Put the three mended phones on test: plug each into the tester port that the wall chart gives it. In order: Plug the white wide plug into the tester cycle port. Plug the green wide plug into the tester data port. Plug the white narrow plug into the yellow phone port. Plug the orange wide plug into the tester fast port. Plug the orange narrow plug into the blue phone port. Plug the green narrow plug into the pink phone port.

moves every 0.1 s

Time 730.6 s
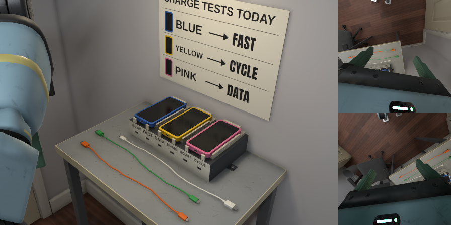C531 R443583359500600500462500593110e453564292 L406579440500600500462500592110e333544452

hold
B503499504
B513495514
B525491527
B537487540
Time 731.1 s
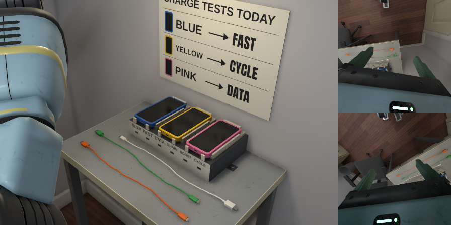C531 R448583365501600500457500590110e460564297 L407578443501600500456500590110e333544452

B547484550
B554482558
B558481563
B560480565
B558481563
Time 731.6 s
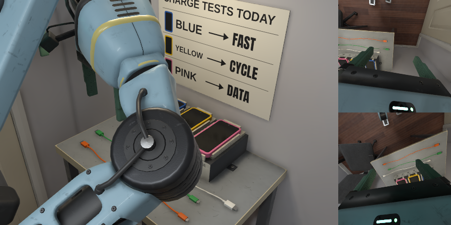C531 R469583394500600500438500578110e495564328 L411579460500600500437500578110e337544451

B553483558
B545485549
B536488539
B525491528
B512495514
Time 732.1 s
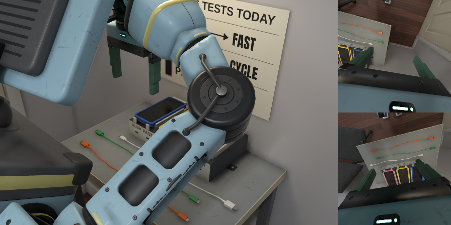C531 R479583415500600500427500568110e516564357 L412579472500600500426500568110e340544452

hold
hold
hold
hold
hold
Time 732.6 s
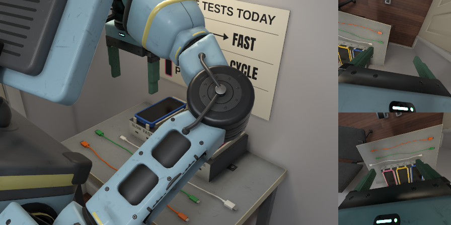C531 R479583415500600500426500568110e517564358 L411579471500600500426500567110e339544452

hold
hold
R506501497500504500495e503496492
R513502493500508500487e506491482
R520504489500512500500e509488474
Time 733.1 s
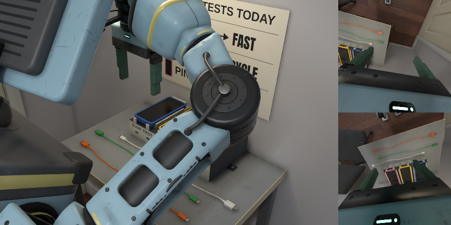C531 R482584413500600500432500573097e518562355 L411579472500600500426500567110e340544452

R524507486500515500493e511493472
R525509486500516500500
R525511487500516500493
R525512488500516500500
R525515488500516500493
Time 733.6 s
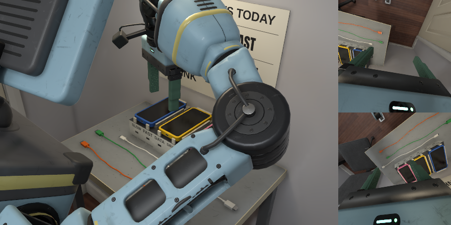C531 R496590406500600500457500590077e526563342 L411579471500600500426500567110e340544452

R524516489500516500500
R523517490500516500494e510507481
R522519490500516500500
R521520490500516500494
R521522491500517500500
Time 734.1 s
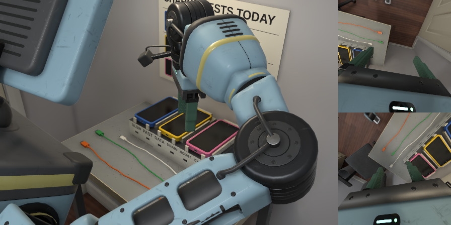C531 R509600401500600500487500599064e532568332 L411579471500600500426500567110e340544452

R521523492500517500494
R520524493500516500500
R519525493500516499495
R519526493500516500500
R519527493500516500495e505510487
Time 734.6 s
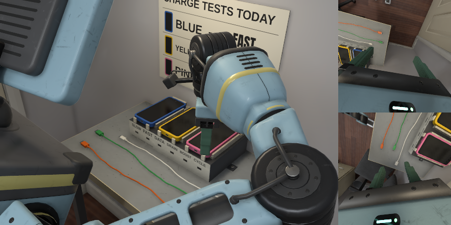C531 R520614397500600500518500598048e536575324 L411579471500600500426500567110e340544452

R518527494500516500500
R516526495500516500496
R515528496500516500500
R515529498500516500496
R514533498500516500500
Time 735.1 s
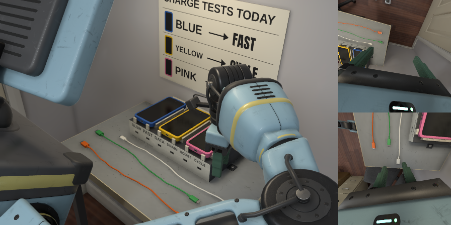C531 R527628395500600500544500590040e539582319 L411579471500600500426500567110e340544452

R513537498500516500497e503512495
R512539498500515500500
R510537499500514499500
R508531499500511499500
R506522499500507500500
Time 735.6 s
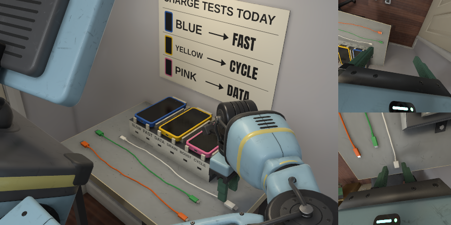C531 R534648394500600499567501574037e541589318 L411579471500600500426500567110e340544451

R503511499
R501503500501501500503
hold
R500500500500500500497
hold
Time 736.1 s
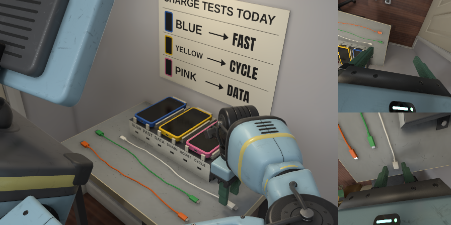C531 R534650394500600500569500573037e541591317 L411579471500600500426500567110e340544452

hold
R500502500
R501504500500500500494
R502507500
R502509500500501500500
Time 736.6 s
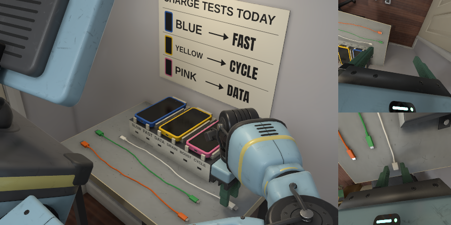C531 R535652394500600500569500573031e541591317 L411579471500600500426500567110e340544452

R501510500
R501509500500500500497
R500507500
R500505500
R500503500
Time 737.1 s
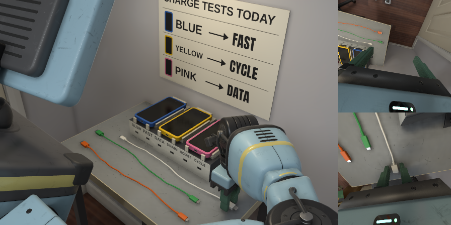C531 R535656394500600499569501572028e541593318 L411579471500600500426500567110e340544452

hold
hold
R500500500500500500473
hold
hold
hold
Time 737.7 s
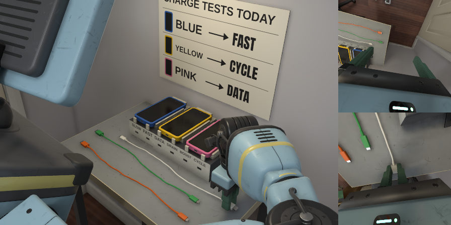C531 R535657394500600499569501572015e541594318 L411579471500600500426500567110e340544452

hold
hold
R499492499500497500500
R497485499500493500500
R495482499500490500500
R493485499500487500500e499492499
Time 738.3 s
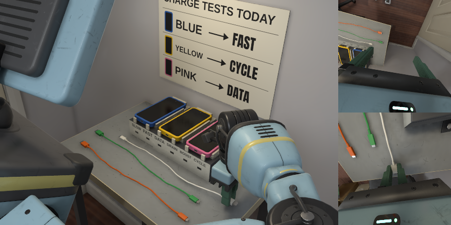C531 R534651394500600500562500578015e541592317 L411579471500600500426500567110e340544452

R493488499500485500500
R493491500500485500500
R492493501499485500500
R491494503500485500500
R491495503500486500500
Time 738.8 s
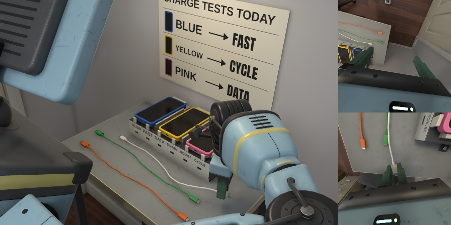C531 R530646394500600500538500593015e541590318 L411579471500600500426500567110e340544452

R491496502500486500500
R492496503500485500500
R492497504500485500500e499496506
R491497505500485500500
R491497506500485500500
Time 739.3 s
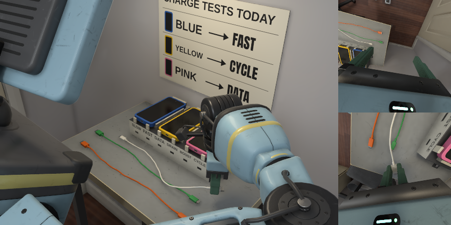C531 R525644396501600500511500599015e540588320 L411579471500600500426500567110e340544452

R492498506500485501500
R492500506500486501500
R492501506500486500500
R492500507500485499500
R492500508500485500500
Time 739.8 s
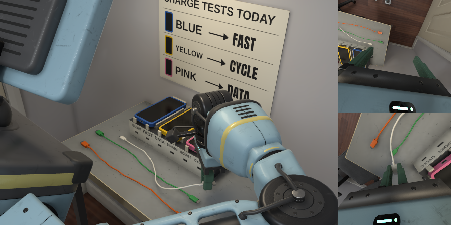C531 R520644399501600500482500598015e540589325 L411579471500600500426500567110e340544452

R491502509500485500500
R492503509500486500500e498498511
R492503510500486500500
R492503510500485500500
R492504511500485500500
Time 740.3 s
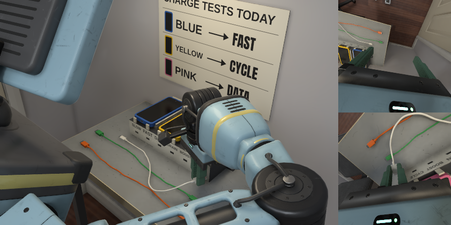C531 R516645404501600500456501590015e539589331 L411579471500600500426500567110e340544452

R493505511500485500500
R493505512500485500500
R496506514500486500500
R499507515500486500500
R502506513501489500500
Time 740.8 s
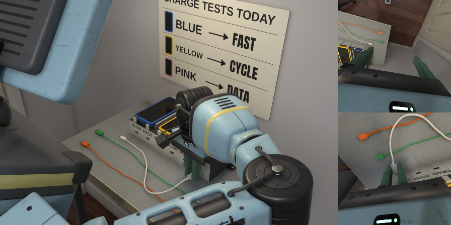C531 R513649411501600499433501574015e537591338 L411579471500600500426500567110e340544452

R503504511501492500500
R502502506
hold
R500500500500500500500
hold
hold
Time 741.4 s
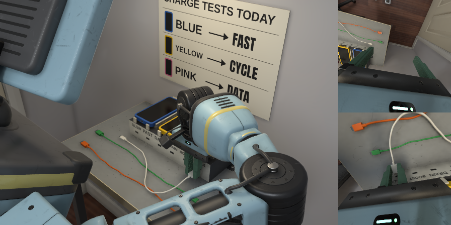C531 R514650414501600500428500569015e537592341 L411579471500600500426500567110e340544452

R499501501
R499502503
R501501503
R502500502
R503500502
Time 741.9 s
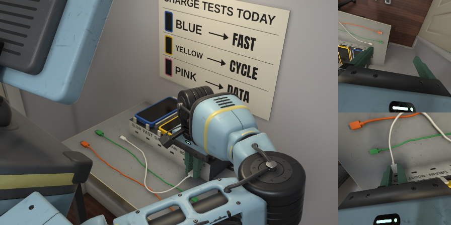C531 R514650415501600500428500569015e537592341 L411579471500600500426500567110e340544452

R502500503
R501500502
hold
hold
R502500501
R503501502
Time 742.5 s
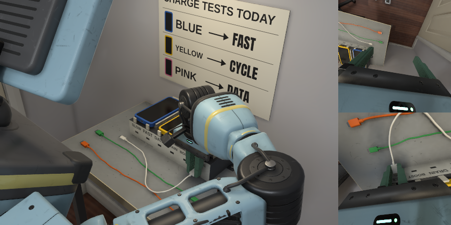C531 R515650416500600500428500569015e536592342 L411579471500600500426500567110e340544452

R503500503
R503500503
R504500504
R505500504
R505500504
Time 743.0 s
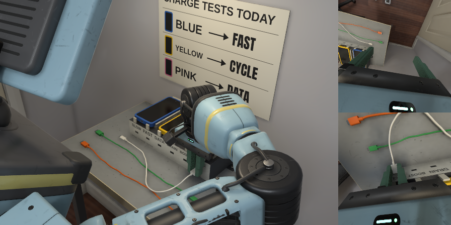C531 R515650417500600499427500569015e536592343 L411579471500600500426500567110e340544452

R505500504
hold
hold
R503500503
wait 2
R504501504
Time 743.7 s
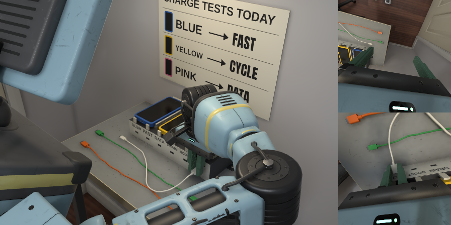C531 R516650417500600499427500569015e536593343 L411579471500600500426500567110e340544452

hold
R504501504
R505501504
hold
hold
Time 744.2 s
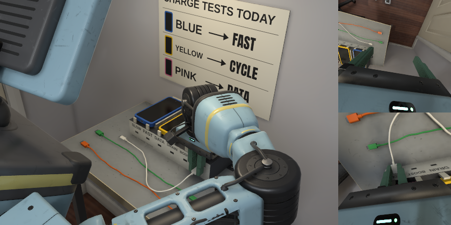C531 R516650418500600499427500569015e536593344 L411578471500600500426500567110e340544452

R503501503e500496500
R502501502
R501500500
R500500500
R499500500
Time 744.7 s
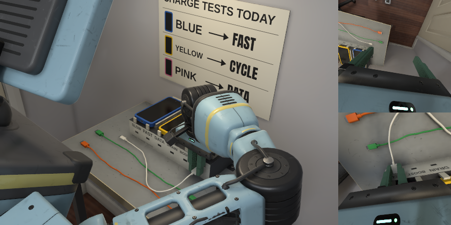C531 R516650418500600500428500569015e536592343 L411579472500600500426500567110e340544452

hold
hold
R499500499500500500514
hold
hold
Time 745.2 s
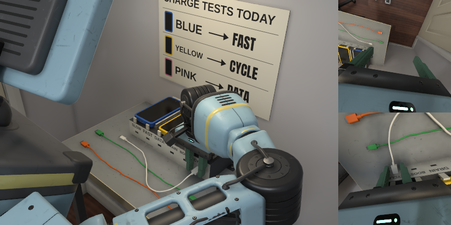C531 R516650417501600500428500569029e536592343 L411579471500600500426500567110e340544452

hold
R501495500
R500485499
R499476497500502500500
R498469494500506500500
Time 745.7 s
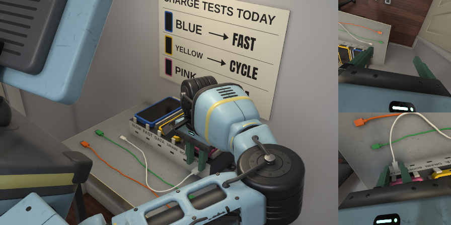C531 R516643416501600500429500571029e536589342 L411579471500600500426500567110e340544452

R498472493500511500504
R498480492500515500500
R499488492499516500500
R499491492499516500500e500491493
R499493492500517500500
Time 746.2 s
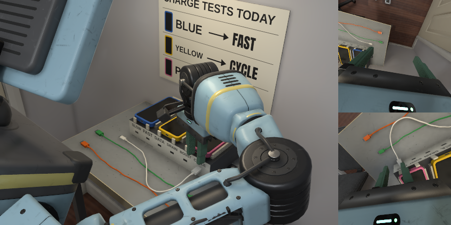C531 R515633412501600500452501588033e536583338 L411579471500600500426500567110e340544452

R500494493500517500500
R501496492500517501500
R502495492500517500500
R502494491500516500500
R502494491500516500500
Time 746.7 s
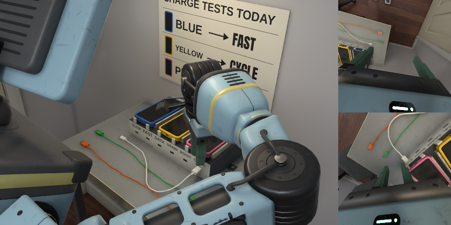C531 R515631408501600500479500598033e537581334 L411579471500600500426500567110e340543452

R503496491500517500500
R504497492500517500500
R504497491500516500500e500495490
R503497490500516500500
R503496490500516500500
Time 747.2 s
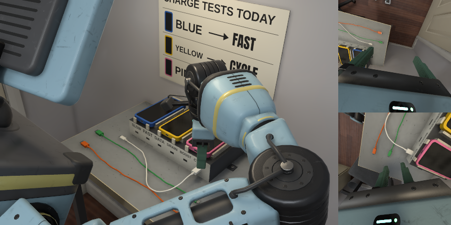C531 R517629403500600500513500599033e537580329 L411579471500600500426500567110e340544452

R504495490500517500500
R504497490500517500500
R503498490500517500500
R503498490500516500500
R503498489499516500500e500496489
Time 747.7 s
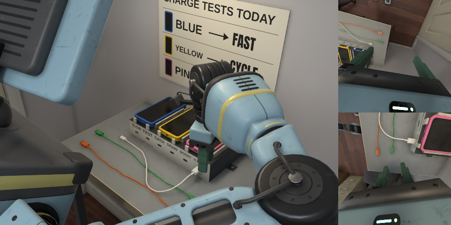C531 R520627397500600500544500590033e538579323 L411579471500600500426500567110e340544452

R504499489499517500500
R504499489500517500500
R504499490500514500500
R503499493500510500500
R501500496500507500500
